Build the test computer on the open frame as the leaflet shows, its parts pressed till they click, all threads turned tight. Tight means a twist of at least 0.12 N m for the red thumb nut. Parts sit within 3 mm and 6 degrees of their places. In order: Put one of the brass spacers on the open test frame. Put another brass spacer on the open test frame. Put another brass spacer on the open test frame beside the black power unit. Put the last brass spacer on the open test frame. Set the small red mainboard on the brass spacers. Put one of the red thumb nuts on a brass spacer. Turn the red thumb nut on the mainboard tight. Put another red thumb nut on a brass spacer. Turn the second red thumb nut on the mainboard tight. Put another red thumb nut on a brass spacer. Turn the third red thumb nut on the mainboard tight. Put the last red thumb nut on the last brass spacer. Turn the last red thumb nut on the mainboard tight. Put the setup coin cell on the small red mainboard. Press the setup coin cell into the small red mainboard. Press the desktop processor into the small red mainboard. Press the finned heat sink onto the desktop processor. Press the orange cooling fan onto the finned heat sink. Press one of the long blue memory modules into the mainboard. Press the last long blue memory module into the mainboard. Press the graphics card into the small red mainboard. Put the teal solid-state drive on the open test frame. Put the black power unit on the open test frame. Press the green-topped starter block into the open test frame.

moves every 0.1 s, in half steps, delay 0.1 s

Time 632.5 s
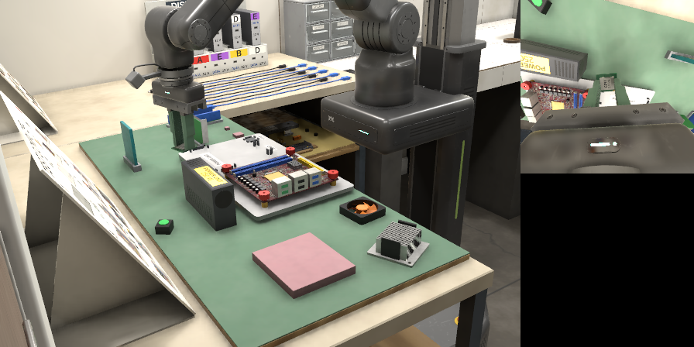C524 R460595500500600500433500575025e520473530

R551486489499566498500
R550486490500568500500
R551486489500568500500
R551486489500566500500
R551486489499566498500
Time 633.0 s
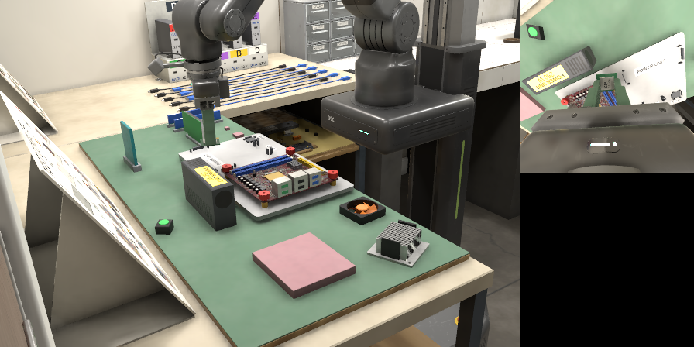C524 R474591496500600500491500600025e529467530

R553486488499568498500
R556488489500568500500
R557488486500568500500
R558492488500566500500
R558500488500564500500
